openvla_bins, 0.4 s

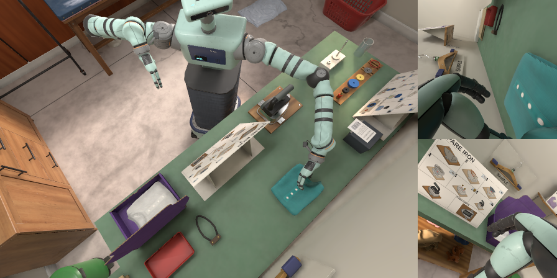R -231 -272 932, 7 41 91, 36 84 -40, 81, tips 13 -10 103, 18 89 104, 3 90 105. L 439 194 953, 24 76 60, 75 -54 39, 66, tips 14 1 104, 18 -77 105, 3 -77 106. Base. Camera 1078, -5 -36 -93

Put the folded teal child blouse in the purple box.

128 128 128 128 128 128 255 128 128 128 128 128 128 128 128 128 127 129 130 128 128 128 201 128 127 128 128 128 128 128 128 128 128 128 128
